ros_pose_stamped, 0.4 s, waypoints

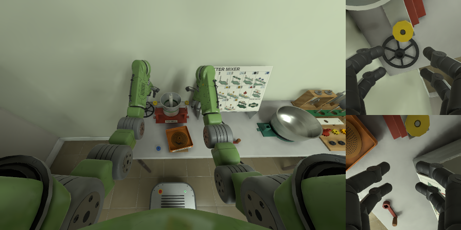R 607 -162 207, 2 1 -100, 92 -39 1, 36, tips 18 -26 147, 18 26 146, -18 27 147, -18 -26 146. L 665 163 215, 9 2 -100, -91 40 -7, 55, tips 18 35 147, 18 -35 146, -18 -36 147, -18 35 146. Base. Head 0 55. Camera 109 0 810, 57 0 -82, 0 -100 0
right_pose: {position: {x: 0.6073, y: -0.1619, z: 0.2068}, orientation: {x: 0.832, y: 0.554, z: 0.009, w: 0.000}}
right_gripper: {position: 0.0363}
right_thumb: {thumb_x: 0.0182, thumb_y: -0.0264, thumb_z: 0.1467}
right_index: {index_x: 0.0184, index_y: 0.0259, index_z: 0.1463}
right_middle: {middle_x: -0.0184, middle_y: 0.0266, middle_z: 0.1467}
right_ring: {ring_x: -0.0184, ring_y: -0.0262, ring_z: 0.1463}
left_pose: {position: {x: 0.6645, y: 0.1633, z: 0.2148}, orientation: {x: -0.547, y: 0.836, z: -0.016, w: 0.044}}
left_gripper: {position: 0.0547}
left_thumb: {thumb_x: 0.0185, thumb_y: 0.0354, thumb_z: 0.1466}
left_index: {index_x: 0.0184, index_y: -0.0353, index_z: 0.1464}
left_middle: {middle_x: -0.0184, middle_y: -0.0356, middle_z: 0.1469}
left_ring: {ring_x: -0.0184, ring_y: 0.0354, ring_z: 0.1463}
base: {forward: 0.0000, left: 0.0000, turn_left: 0.000}
head: {pan: -0.005, tilt: 0.955}

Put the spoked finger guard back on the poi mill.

right_pose: {position: {x: 0.5195, y: -0.2610, z: 0.1461}, orientation: {x: 0.780, y: 0.626, z: 0.012, w: 0.003}}
right_gripper: {position: 0.0383}
right_thumb: {thumb_x: 0.0182, thumb_y: -0.0269, thumb_z: 0.1469}
right_index: {index_x: 0.0184, index_y: 0.0276, index_z: 0.1466}
right_middle: {middle_x: -0.0184, middle_y: 0.0277, middle_z: 0.1471}
right_ring: {ring_x: -0.0184, ring_y: -0.0272, ring_z: 0.1466}
left_pose: {position: {x: 0.6836, y: 0.2077, z: 0.1712}, orientation: {x: -0.378, y: 0.913, z: -0.023, w: 0.153}}
left_gripper: {position: 0.0545}
left_thumb: {thumb_x: 0.0186, thumb_y: 0.0358, thumb_z: 0.1463}
left_index: {index_x: 0.0184, index_y: -0.0354, index_z: 0.1463}
left_middle: {middle_x: -0.0184, middle_y: -0.0359, middle_z: 0.1470}
left_ring: {ring_x: -0.0184, ring_y: 0.0348, ring_z: 0.1467}
head: {pan: -0.003, tilt: 0.955}
